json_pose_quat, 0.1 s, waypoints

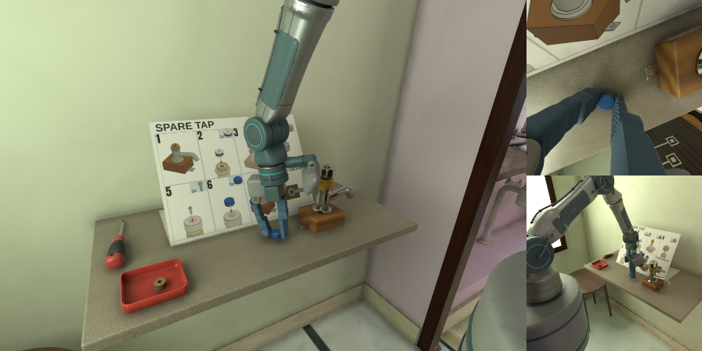R 567 6 21, -12 -13 -98, -62 -77 18, 25. Base. Camera 98 324 381, 82 -46 -36, -48 -88 2
{"arm": {"position": [0.567, 0.006, 0.021], "rotation": [0.082, 0.939, -0.332, -0.034], "gripper": 0.025}, "base": [0.000, 0.000, 0.000]}

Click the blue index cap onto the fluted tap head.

{"arm": {"position": [0.555, -0.004, 0.060], "rotation": [0.079, 0.923, -0.374, -0.036], "gripper": 0.000}, "base": [0.000, 0.001, 0.000]}
